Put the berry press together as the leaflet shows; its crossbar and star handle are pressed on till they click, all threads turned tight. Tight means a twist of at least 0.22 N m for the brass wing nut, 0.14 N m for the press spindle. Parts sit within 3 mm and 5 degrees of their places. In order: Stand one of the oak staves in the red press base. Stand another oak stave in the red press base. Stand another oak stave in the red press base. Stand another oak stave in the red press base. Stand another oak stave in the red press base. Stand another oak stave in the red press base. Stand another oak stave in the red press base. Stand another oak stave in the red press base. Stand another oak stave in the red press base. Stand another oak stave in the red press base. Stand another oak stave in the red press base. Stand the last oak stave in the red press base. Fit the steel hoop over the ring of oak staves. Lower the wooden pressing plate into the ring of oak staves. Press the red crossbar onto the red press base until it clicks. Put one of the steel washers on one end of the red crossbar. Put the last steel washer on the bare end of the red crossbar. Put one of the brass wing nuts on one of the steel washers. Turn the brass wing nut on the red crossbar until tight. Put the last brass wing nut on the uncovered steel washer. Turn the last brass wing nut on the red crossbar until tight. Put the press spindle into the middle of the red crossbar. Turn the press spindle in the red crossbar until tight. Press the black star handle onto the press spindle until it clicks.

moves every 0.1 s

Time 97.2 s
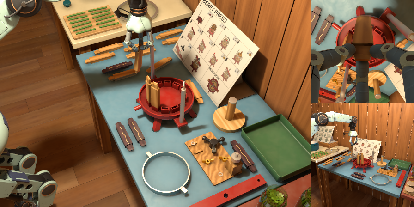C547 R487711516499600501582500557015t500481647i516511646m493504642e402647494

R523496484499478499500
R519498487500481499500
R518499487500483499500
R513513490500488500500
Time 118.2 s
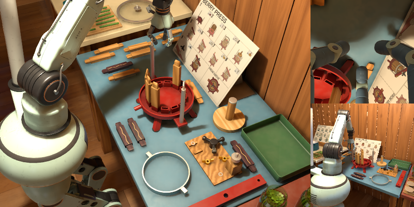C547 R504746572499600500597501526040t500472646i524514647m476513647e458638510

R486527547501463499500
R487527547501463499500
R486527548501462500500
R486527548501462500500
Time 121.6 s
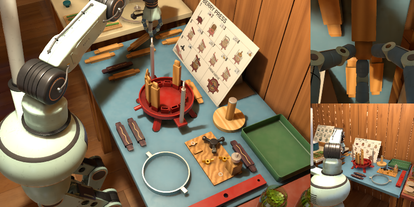C547 R492765615500600500511500599017t500482646i518512646m491505643e454680540

R499466499
R499470500i495491497
R500474500
R500477500
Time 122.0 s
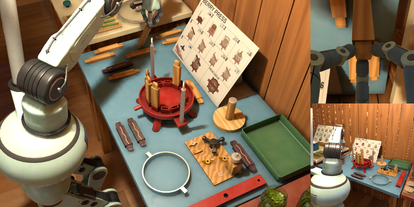C547 R492752615500600500511500599017t500482646i518511647m492505643e454673538

R500478500
R500478500
R500483500
R500493500
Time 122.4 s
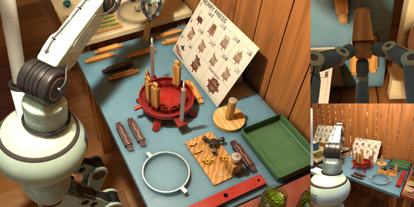C547 R492744615500600500511500599017t500482646i519511647m492505643e453671537

R500499500
hold
hold
R504489490500497500500t500508497i491491495m502498499
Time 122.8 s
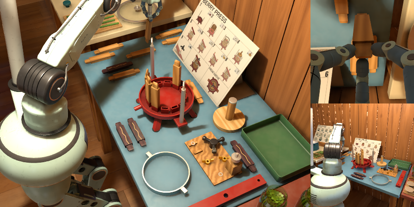C547 R492744615500600500510500599017t500482646i519511647m492505643e453671537

R509479478500494500500i491490495
R513474466500492500500m502498499
R515475459500490500500
R516475456500488500500t500508496
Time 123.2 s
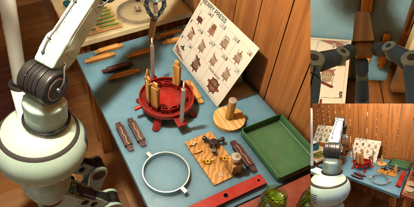C547 R498733599500600501497499600015t500483646i518511647m494503642e455653527

R515476455499488500500
R514476455499488500500
R513476454499488500500
R512476454499488500500
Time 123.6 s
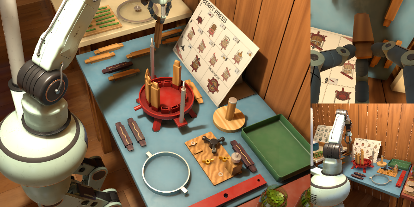C547 R504722579500600501478499598015t500483646i519511647m494503642e455637513

R510475454499488500500
R509475454499488500500
R508476454499488500500
R507476454499488500500
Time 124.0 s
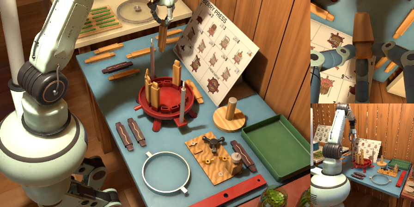C547 R508711559500600501461499592015t500483646i519511647m494503642e451625498

R507475453499488500500
R505475453499488500500
R504476453499488500500
R503479453499488500500
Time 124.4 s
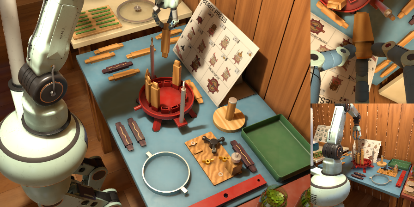C547 R510701538501600501444500583015t500483646i519511647m494503642e445617485

R502483452499488500500
R500494451499488500500
R499505449499487500500
R498512448499487500500
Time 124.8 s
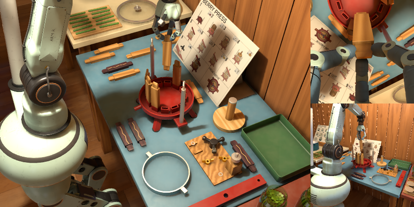C547 R511699519500600501431500572015t500483646i519511647m494503642e438612475

R497515450499487500500
R496521455499488500500
R496529462499490500500
R497539475499494500500
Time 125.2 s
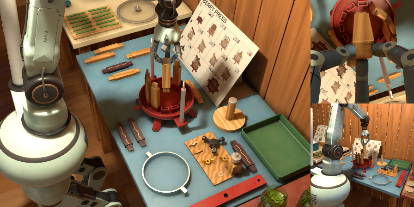C547 R509711497500600501419499558015t500483646i519511647m494503642e434610470

R498545487499497500500
R499539494
R500527497
R500513499
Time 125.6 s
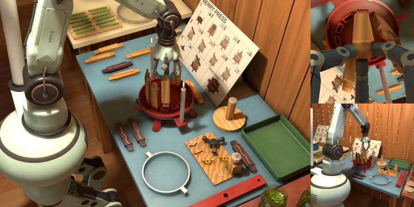C547 R508726495500600500418499557015t500483646i519511647m494503642e440612472

hold
hold
hold
R500501501
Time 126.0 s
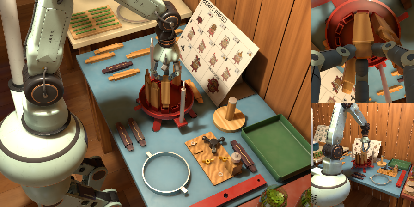C547 R508726495500600500418500557015t500483646i519511647m494503642e441612472

R499502502
R498502502
R498502503
R499502503
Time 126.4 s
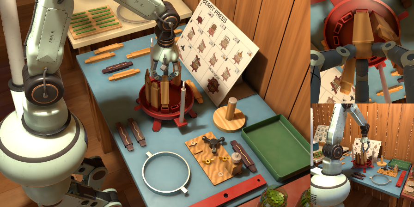C547 R508727496500600500418500557015t500483646i519511647m494503642e441612472

R499502502
hold
hold
hold
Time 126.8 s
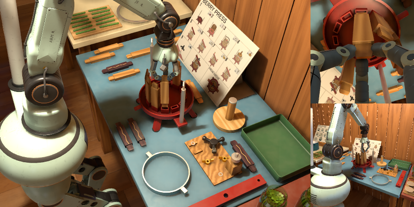C547 R508727496500600500418500557015t500483646i519511647m494503642e441613472

hold
R500501501
R500503501
R500505500
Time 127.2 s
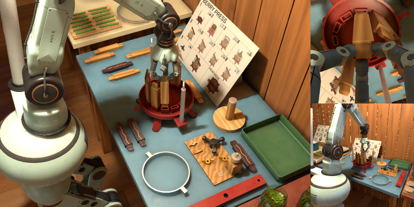C547 R508728497500600500418500557015t500483646i519511647m494503642e441613473

R500506499
R500505498
R501503494500501501500t500507497i491489494
R501501489
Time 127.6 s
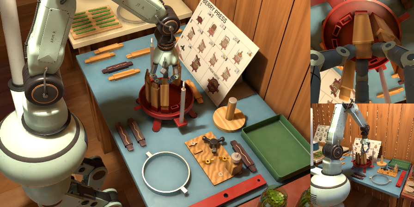C547 R508730495499600500418499557015t500483646i518511647m494503642e443613473

R501500492500501501500
R500500497
hold
R500500500
R500501499t500506498i493492497
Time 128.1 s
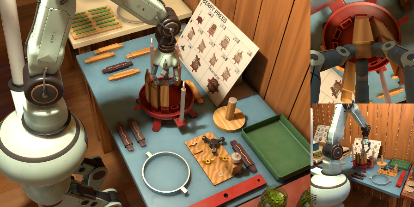C547 R508730493499600500418499558015t500483646i518511646m494503642e443613472

R501508496500501501500t500502499i498497499
R502513493t500499500i501501500m499501500
R502510494500501501500t500497500i503501500m497502501
Rt500495500i504502500m495503501
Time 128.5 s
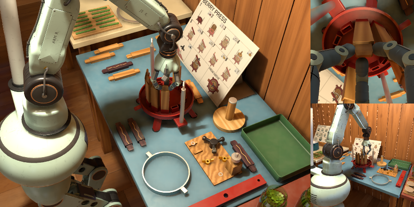C547 R508734491497600501419497559019t500480646i521512647m492504642e446614473

hold
Rm496502501
Ri499499500m493504502
Rt500499500m492505502
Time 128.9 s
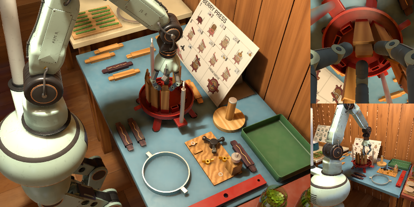C547 R508734491497600501419497559027t500477646i522513647m487507644e446614473

R500497501t500496500i501500499m489507502
R500480502m491505502
R501464507500502500500t500496500m494504502
R503467524500506500500
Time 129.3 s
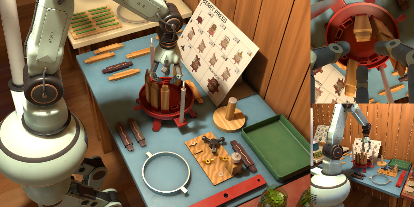C547 R509724494498600501421498561038t500473646i523513646m477513646e442613472

R507479543499511500500
R508489553499514500500
R506494555500514500500m499500500
R503495555501514500500
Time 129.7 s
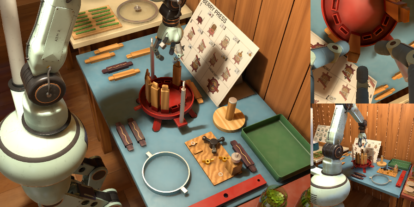C547 R511719517498600499435499576040t500472646i524514646m476514647e445615478

R502495556501515500500
R501498556501515500500
R499504555501514499500
R497517551500513499500
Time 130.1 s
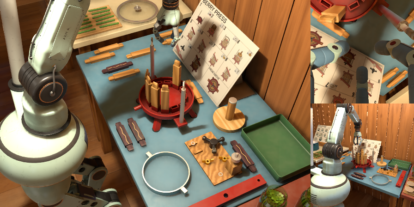C547 R511720541499600500453500588040t500472646i524514646m476514647e450620488

R496529546500512500500
R495535544501512500500
R495536543501512499500
R493536543501512499500
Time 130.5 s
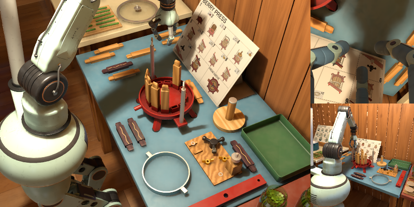C547 R509733558499600499468501595040t500472646i524514646m476514647e456630501

R492537543501511500500
R491537542501511500500
R490536541501511499500
R488536542501511499500
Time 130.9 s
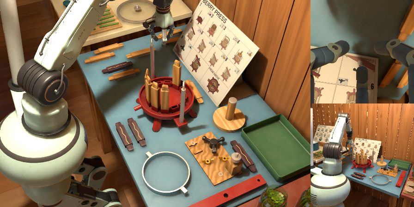C547 R504751579499600499487501599040t500472646i524514646m476514647e459644516

R488536542501511499500
R487536542501512500500
R486535540501511500500
R486534536501510499500
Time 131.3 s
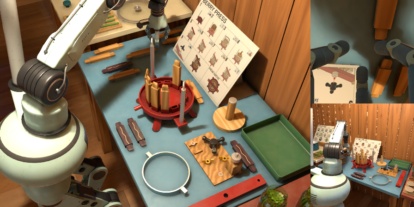C547 R498766597500600499504501600040t500472646i524514646m476514647e459661529

R488529529501508499500
R494517516
R499506505501501500500
hold
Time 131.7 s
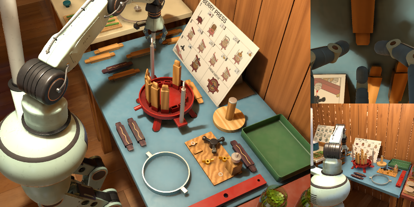C547 R495772603500600500510500600040t500472646i524514646m476514647e458671534

hold
R501512499
R501523499
R501523500
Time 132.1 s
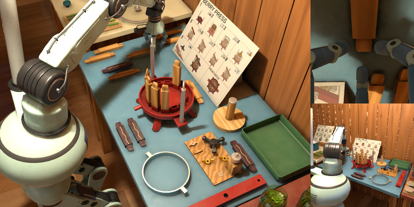C547 R495778603500600500509500600040t500472646i524514646m476514647e458674535

R501516500
R500508500
R500502500
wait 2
Rt500511500i491495500m510495500
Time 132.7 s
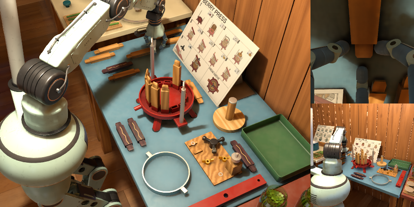C547 R496782603500600500509500600040t500472646i524514646m476514647e459676536

Rt500503499i497498499m504498498
Rt500503500i497499500m504498500
Rt500505500i496498500m504497500
Rt500503501i497499501m503499501
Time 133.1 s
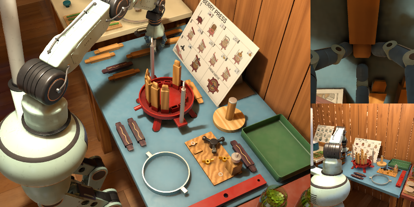C547 R496782603500600500509500600030t500476646i520511646m481511646e459676536

Rt500504500i497498500m504498500
Rt500501499i498498499m502499499
Rt500505498i494496497m505497497
Rt500507497i492494496m507496496
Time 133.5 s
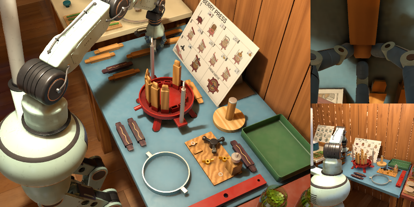C547 R496782603500600500509500600022t500480646i517511646m486508645e459676536

hold
R500494500t500507497i492493496m505497498
R500483500
R499472500i493492496m501499500
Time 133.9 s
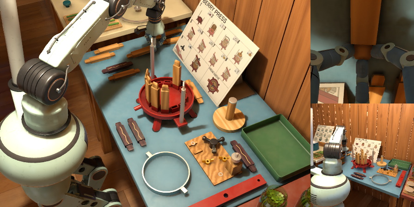C547 R496778603500600500509500600017t500481646i516511646m491505643e459674535

R499466500
R500464499
R500464499
R500466500
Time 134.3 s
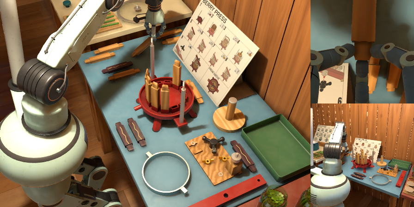C547 R496761603500600500509500600017t500481646i516511646m491505643e457665532

R500471500i495491497
R500474500
R500476500
R500477500
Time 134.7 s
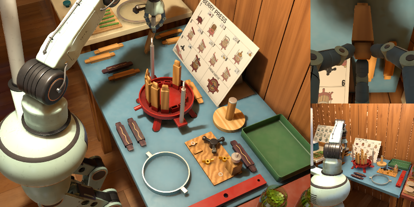C547 R496750603500600500509500600017t500481646i516511647m491505643e456659530

R499479500
R500484501
R500493500
hold
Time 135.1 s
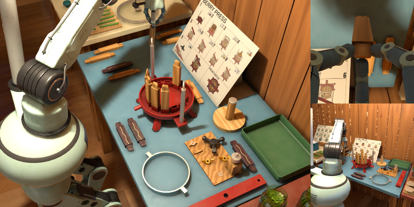C547 R496744603500600500509500600017t500481646i517511647m491505643e455657529

hold
R505487490500496500500i492490495m502499499
R510474479500491500500t500508497i491490494
R515468468500486500500i491489494
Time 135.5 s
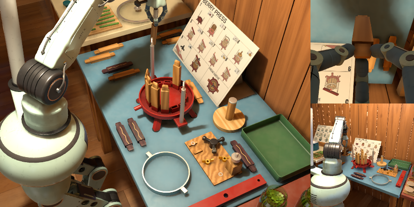C547 R499737597500600500500500600015t500481646i516511646m493504642e455652526

R518469460500482500500m502499499
R518469457499480500500i492489495
R517468456499480500500
R515468456499480500500
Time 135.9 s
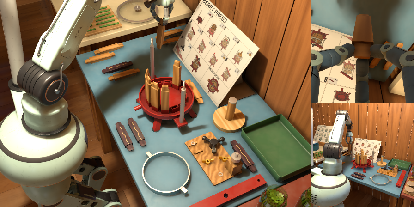C547 R506723578500600501471500596014t500481646i516511646m494503642e456638512

R514468455499480500500
R513468455499480500500
R511468455499480500500
R510468455499480500500
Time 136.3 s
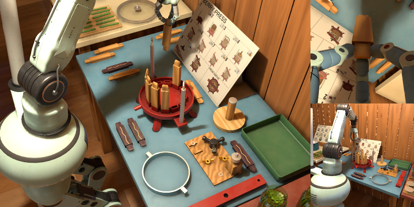C547 R512709558500600501443500582014t500481646i516511646m494503642e453626498

R508469455499480500500
R507469455499480500500
R506470453499480500500
R504479450499479500500
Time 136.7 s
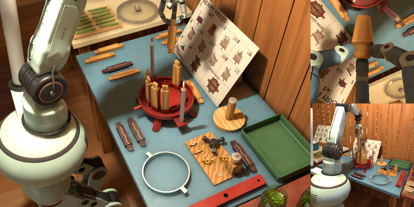C547 R515697540500600501423500564014t500481646i516511646m494503642e447618486

R503493449499478500500i493489495
R501513452499479500500
R500529457499481500500
R499538460499482500500
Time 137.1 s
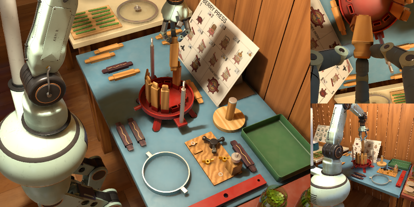C547 R516703517500600501406500533014t500480646i516510646m494503642e442614477

R498540461499483500500
R496540462499484500500
R496539466499486500500
R497534475499490499500
